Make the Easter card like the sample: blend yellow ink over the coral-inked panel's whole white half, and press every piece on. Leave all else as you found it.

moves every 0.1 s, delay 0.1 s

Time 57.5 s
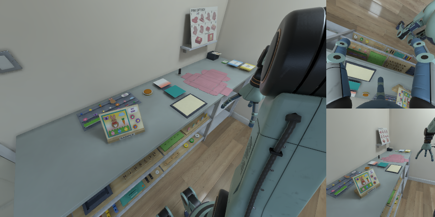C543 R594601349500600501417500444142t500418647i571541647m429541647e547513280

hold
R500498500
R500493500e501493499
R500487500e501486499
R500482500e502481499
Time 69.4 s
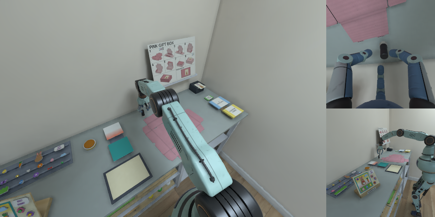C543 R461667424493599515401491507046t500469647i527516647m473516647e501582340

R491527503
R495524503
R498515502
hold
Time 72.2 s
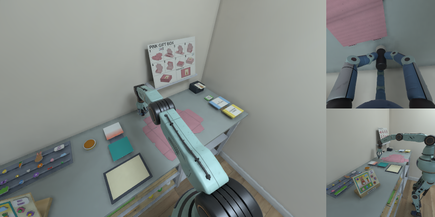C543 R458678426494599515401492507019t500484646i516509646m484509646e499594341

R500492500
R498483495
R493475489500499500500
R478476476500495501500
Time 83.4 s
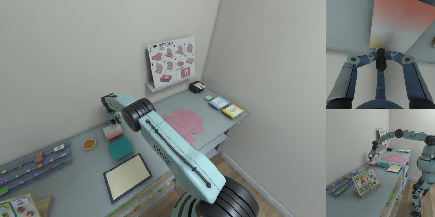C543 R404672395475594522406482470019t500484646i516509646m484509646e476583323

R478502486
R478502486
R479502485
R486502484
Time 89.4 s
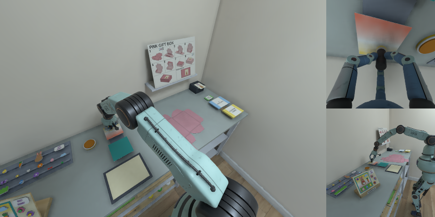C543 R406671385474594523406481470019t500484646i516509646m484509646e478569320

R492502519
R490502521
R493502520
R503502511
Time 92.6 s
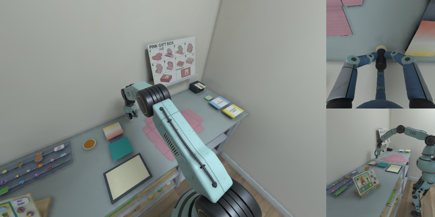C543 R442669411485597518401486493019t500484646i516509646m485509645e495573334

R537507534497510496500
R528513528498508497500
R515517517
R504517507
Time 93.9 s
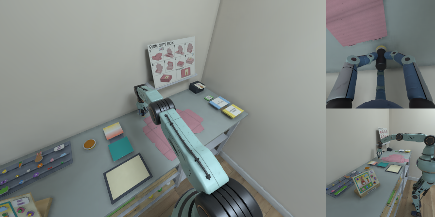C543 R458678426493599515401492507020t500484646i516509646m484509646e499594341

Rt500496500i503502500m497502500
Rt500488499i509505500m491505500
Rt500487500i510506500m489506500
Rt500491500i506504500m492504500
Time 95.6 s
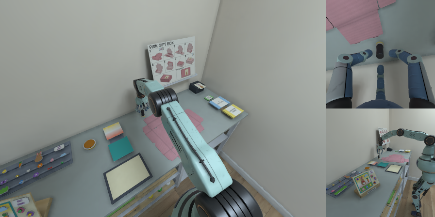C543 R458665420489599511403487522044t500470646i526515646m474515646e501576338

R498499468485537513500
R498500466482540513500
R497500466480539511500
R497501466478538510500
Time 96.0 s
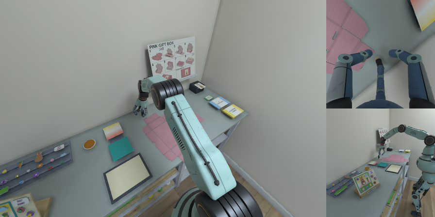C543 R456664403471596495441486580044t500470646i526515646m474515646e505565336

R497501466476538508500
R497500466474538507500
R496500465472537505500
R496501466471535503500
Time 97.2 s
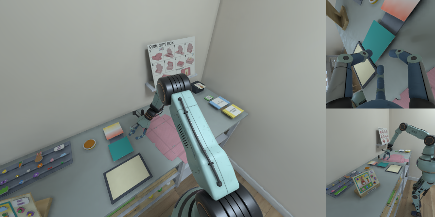C543 R451672362435565459554576535044t500470646i526515646m474515646e509563337

R500521493
R500510498500500500500
hold
hold
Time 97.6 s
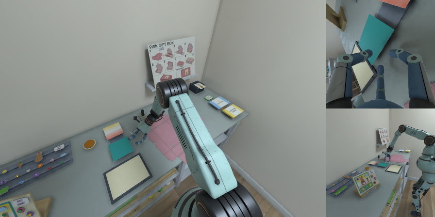C543 R450678360435564459555577534044t500470646i526515646m474515646e509567338

hold
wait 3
R495507498500499500500t500504500i497498500m503498500
R489514496
R486515495500499500500t500504500
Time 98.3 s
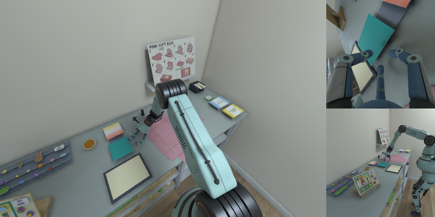C543 R448681359436564458554577534039t500473646i524514646m476514646e507570339

R486510494t500504500i497498500m503498500
R486505492t500504501i497498501m503498501
R488502492i497498501m503498501
R493500495501500500500t500501499i498499499m502499499
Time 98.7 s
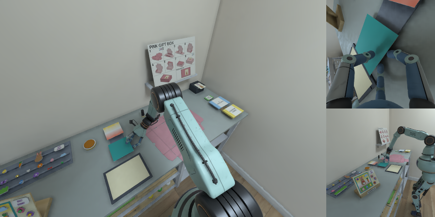C543 R442684356436564458554577535032t500477647i521512647m479512647e503572338

Rt500509497i490494496m510494496
R500500500t500501500i499499500m501500500
Rt500499501
R500499500t500502502i499500502m501500502
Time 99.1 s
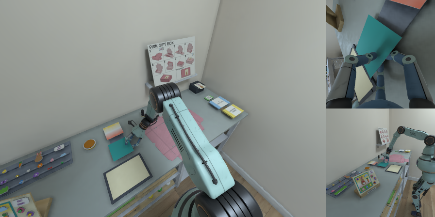C543 R442684356436565458554576535024t500480646i518510646m483510646e502572337

R500496500i497498501
R500493500t500505500i496498500m504498500
R500492500t500506500i495497500m505497500
R500491500t500506500i495497500
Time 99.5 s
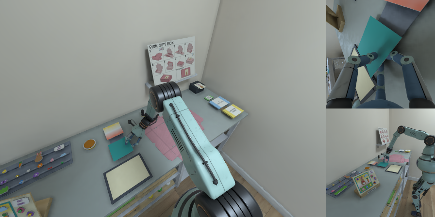C543 R442681356436565458554576535016t500485647i514508647m486508647e503570337

R499491500t500506500i495497500m504497500
R499492500t500506500i495497500m505497500
R500495500t500506500i495497500m505497500
Rt500501499i495497499m505497499
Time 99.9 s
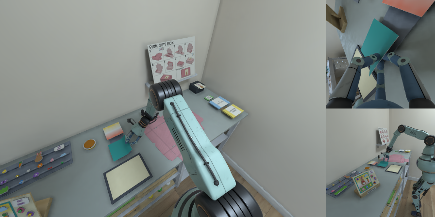C543 R441678356436565458554576535005t500491648i510506648m490506648e503567336

Ri499499499m506496499
Rt500506497i496497497m504497497
Ri497498498m502498498
Ri497498498m503498497
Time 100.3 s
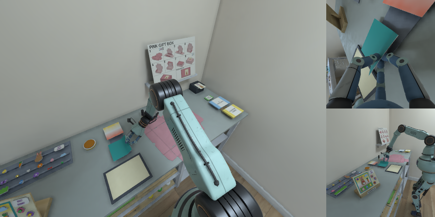C543 R441678356436564458554576535002t500492647i507505647m493505647e503567336

Rt500505498
hold
R500497500
R499485499
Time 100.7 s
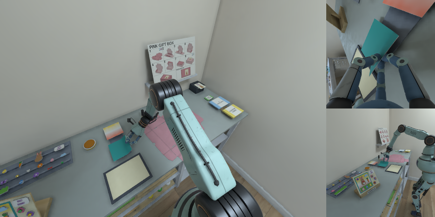C543 R441678356436564458554576535002t500492647i507506646m493506647e503567336

R496471497
R493461495
R491456494
R492459495
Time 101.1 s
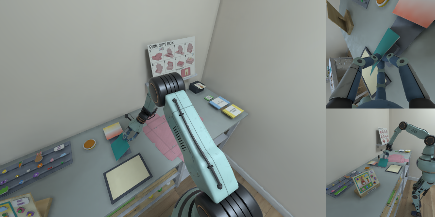C543 R439662354436565459554576535001t500492647i507506646m493506646e504555330

R495468494
R497481485
R498494471
R498500454
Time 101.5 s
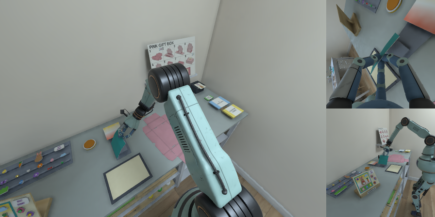C543 R437653346436565458554576535001t500492647i507506646m493506646e504546323

R499500442
R499499436
R499500436
R498500436
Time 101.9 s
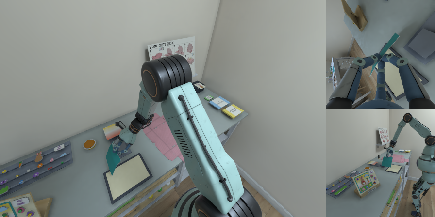C543 R436653320436565459554576535001t500492647i507506646m493506646e501536312

R498501440
R500507456
R500513474
R500509489
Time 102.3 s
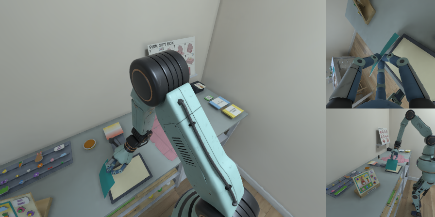C543 R436656300436565459554576535001t500492647i507506646m493506646e497534305

R500503497
hold
hold
hold
hold
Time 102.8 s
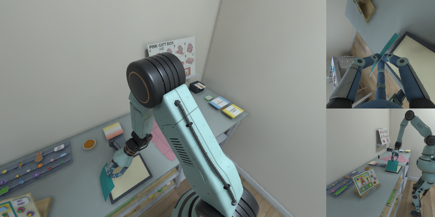C543 R436657299436564458554577535001t500492647i507506646m493506646e497534305

hold
R506506507
R513513513
R518517516
R521518516
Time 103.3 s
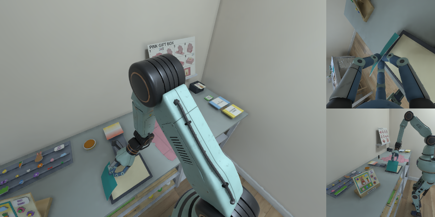C543 R439660303436564458554577535001t500492647i507506646m493506646e497538311

R521520515502500497500
R520521513505500492500
R515520509509500486500
R509518505512500481500
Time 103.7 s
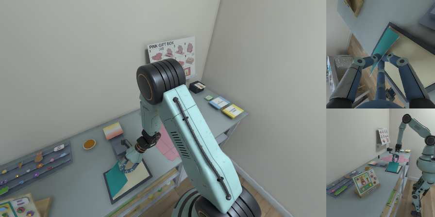C543 R449670309441571462560570539001t500492647i507506646m493506646e498540314

R503512502513500480500
R499507500511500483500
R499503500507500491500
R499500500503500497500
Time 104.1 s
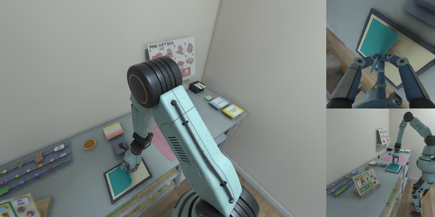C543 R450675310462589475575545548001t500492647i507506646m493506646e494537307

R500500500
hold
hold
hold
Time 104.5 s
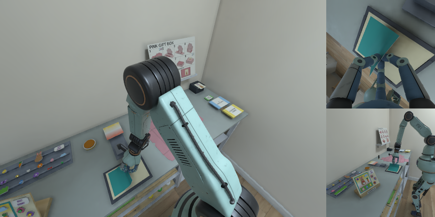C543 R450675310463590476576544549001t500492647i507506646m493506646e494537306

hold
R498501498505500492500
R495502496509500485500
R493502496510500484500
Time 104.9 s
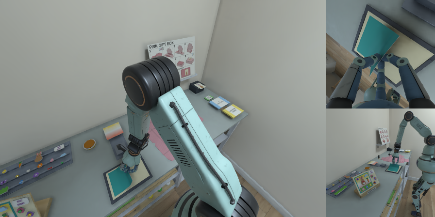C543 R450676309473595482580532551001t500492647i507506646m493506646e491535302

R494502497510500486500
R495502499508500490500
R498504499
R500506500
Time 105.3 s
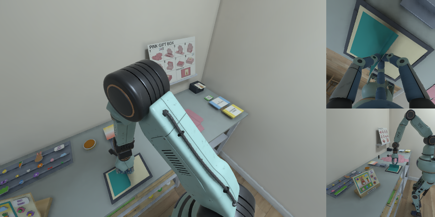C543 R448677309488599492583515554001t500492647i507506646m493506646e487536296

R501507500
R500506500
R500503500
hold
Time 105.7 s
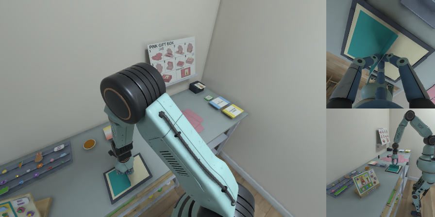C543 R448679309488599492583514554001t500492647i506505646m493505646e485537297

hold
Rt500499500i499498500m501498499
hold
Rt500499500
Rt500499500
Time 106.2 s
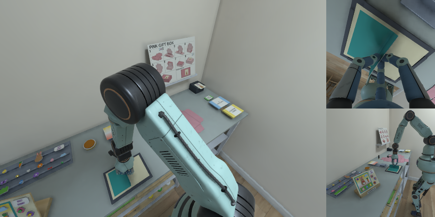C543 R448679309488599492583514554002t500490648i506504646m492505646e485537297

Rt500499500
Rt500499500
Rt500499500
Rt500499500
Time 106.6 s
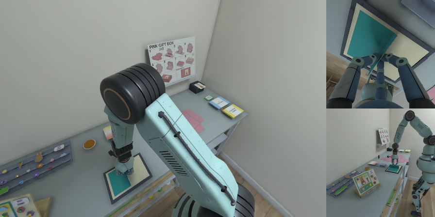C543 R448679309488599492583514554003t500488648i506504646m492504646e485537297

Rt500499500
Rt500499500
Rt500499500
Rt500499500
R501501500501500499500t500493499
R504503502503500496500
R507504504504500493500t500493498
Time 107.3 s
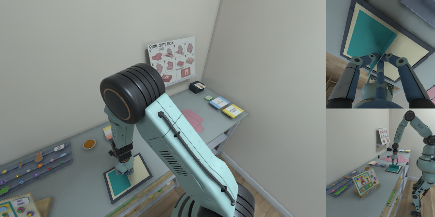C543 R449679309489599493583513554006t500484648i506503646m492504646e485537297

R508507505505500491500t500491499
R507509505506500491500t500489500
R506510504506500492500t500487501
R505510504505500493500t500486501
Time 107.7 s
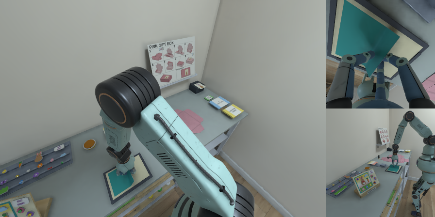C543 R452682311502600501584498554014t500472647i506504646m492504646e481540296

R503507502503500495500t500486500
Rt500487499
Rt500486499
Rt500485499
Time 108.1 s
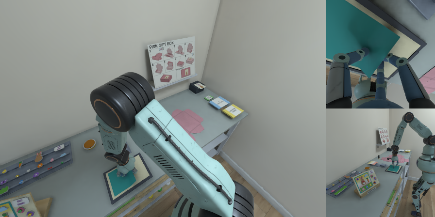C543 R454684312507600504584492554023t500458646i506504646m492504646e480542296

Rt500484498
Rt500488499
Rt500498501i506503500m494503500
Rt500508502
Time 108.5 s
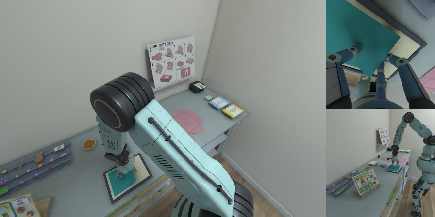C543 R454684312507600504584491554035t500442645i507505646m492504646e479542296

Rt500514502i506503500m494503500
Rt500516501i506503499m494503499
Rt500517500i506503499m494503499
Rt500517499i506503499
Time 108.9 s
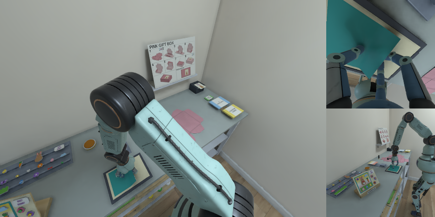C543 R453684312507600504584492554034t500454647i513508646m488507644e480541296

Rt500511499i508504501m492504501
Rt500499499i509505501m491505502
Rt500485500i509505501m490506502
Rt500483501i509505501m490506502
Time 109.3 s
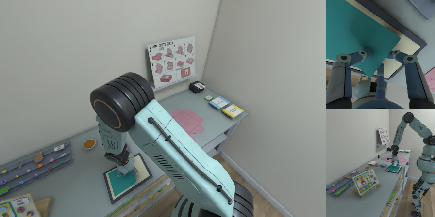C543 R454684312507600504584492554041t500465646i522512646m479512645e480542296

Rt500480500i509506500m490506501
Rt500479499i509506500m490506500
Rt500483499i507504500m492505500
Rt500494500
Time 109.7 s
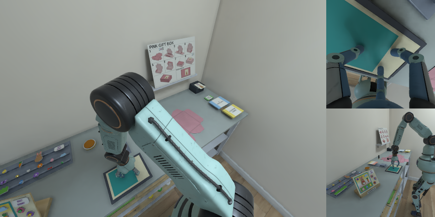C543 R454684312507600504584492554073t500442646i533519646m468518646e480542296

R500497500t500510502
R501493500t500516502i501501500
R506489496
R513486492
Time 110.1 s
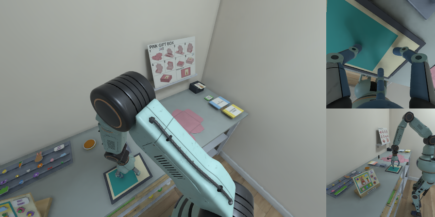C543 R454682312507600504584491554072t500450647i535520646m465521646e482539294

R521481487
R525478485
R522480487
R516486490
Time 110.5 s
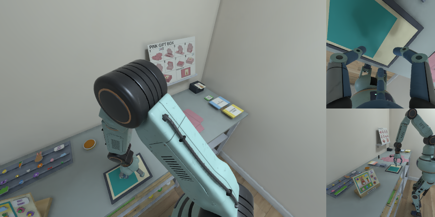C543 R463674306507600505584492554070t500454647i535521646m465521646e490530290

R508493494
R502498498
hold
hold
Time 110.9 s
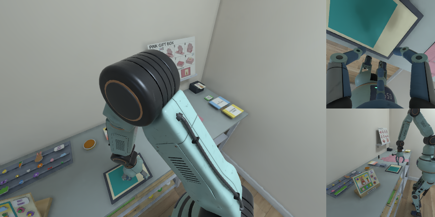C543 R466671304507600505584491554070t500454647i535521646m465521646e492528288

hold
B500502500
B500505500
B500508500
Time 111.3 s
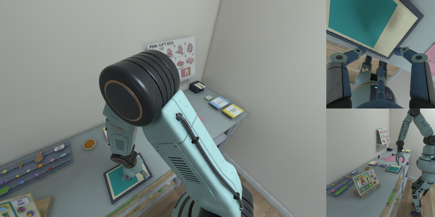C543 R466671304507600504584491554070t500454647i535521646m465521646e491528288

B500510500
R500500500 B500512500
B500514500
B500516500
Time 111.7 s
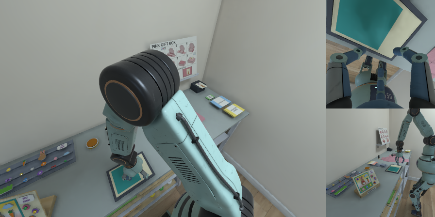C543 R466671304507600504584491554070t500454647i535521646m465521646e491528288

B500519499
B500521499
B500523500
B500524500
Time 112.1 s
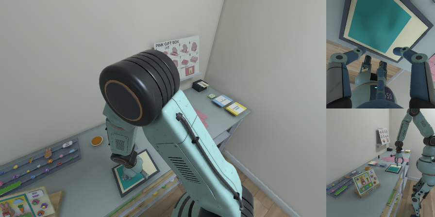C543 R467671304507600505584491554070t500454647i535521646m465521646e492528288

B501526500
B501528500
B500531500
B500532499
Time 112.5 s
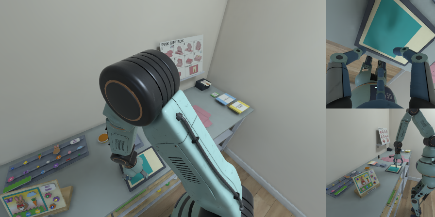C543 R466671304507600504584491554070t500454647i535521646m465521646e492528288

B500533499
B500534500
B500536500
B500537499
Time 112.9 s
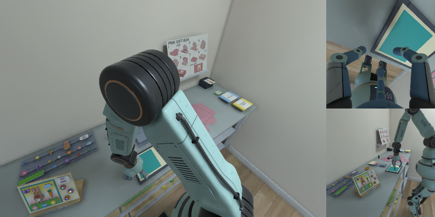C543 R466671304507600504584491554070t500454647i535521646m465521646e492528288

B500537499
B500538500
B501539500
B501539500
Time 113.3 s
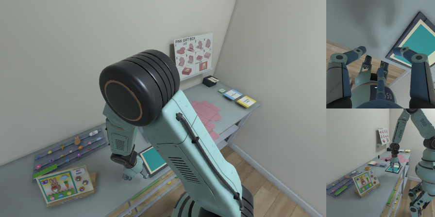C543 R466671304507600505584491554070t500454647i535521646m465521646e491528288

B500539499
B500540499
B500539500
B500539500
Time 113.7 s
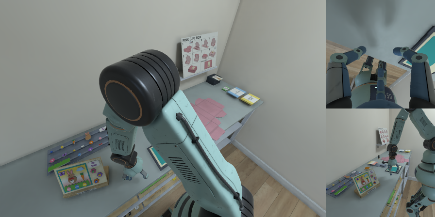C543 R467671304507600505584491554070t500454647i535521646m465521646e492528289

B500539499
B500539499
B500538500
B501537500
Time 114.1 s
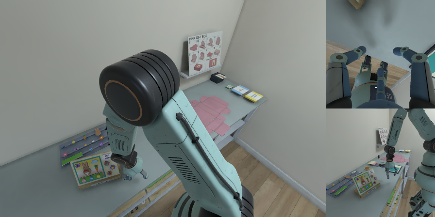C543 R467671304507600505584491554070t500454647i535521646m465521646e492528289

B501537500
B500536499
B500534499
B500533500
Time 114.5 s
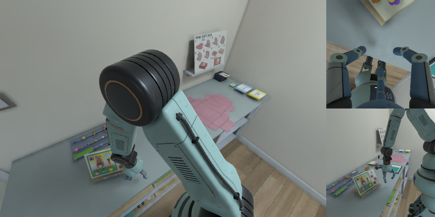C543 R467671304507600505584491554070t500454647i535521646m465521646e492528289

B500531500
B500530500
B500528499
B500526499
